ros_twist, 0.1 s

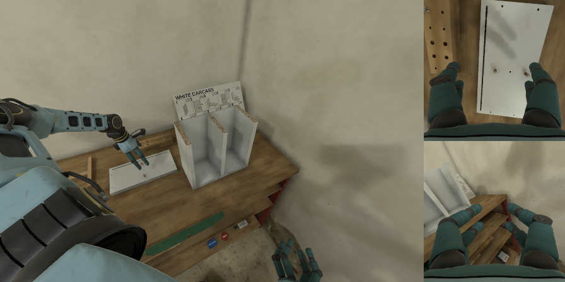R 365 -84 99, 97 25 -2, 24 -92 -30, 40, tips 18 -28 131, 19 28 131, -19 28 131, -19 -28 131. L 353 622 87, 22 -4 -97, -41 -91 -5, 112, tips 19 66 131, 19 -66 131, -19 -66 131, -19 66 131. Base. Head 34 43. Camera 121 48 655, 61 41 -68, 56 -83 0

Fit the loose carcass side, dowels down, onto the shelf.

right_twist: {linear: {x: 0.000, y: 0.000, z: 0.000}, angular: {x: 0.00, y: 0.00, z: 0.00}}
right_gripper: {position: 0.040}
right_thumb: {thumb_x: 0.000, thumb_y: 0.000, thumb_z: 0.000}
right_index: {index_x: 0.000, index_y: 0.000, index_z: 0.000}
right_middle: {middle_x: 0.000, middle_y: 0.000, middle_z: 0.000}
right_ring: {ring_x: 0.000, ring_y: 0.000, ring_z: 0.000}
left_twist: {linear: {x: -0.007, y: 0.004, z: -0.032}, angular: {x: -0.13, y: 0.46, z: -0.17}}
left_gripper: {position: 0.112}
left_thumb: {thumb_x: 0.000, thumb_y: 0.000, thumb_z: 0.000}
left_index: {index_x: 0.000, index_y: 0.000, index_z: 0.000}
left_middle: {middle_x: 0.000, middle_y: 0.000, middle_z: 0.000}
left_ring: {ring_x: 0.000, ring_y: 0.000, ring_z: 0.000}
cmd_vel: {linear: {x: 0.000, y: 0.000}, angular: {z: 0.00}}
head: {pan: 0.00, tilt: 0.00}
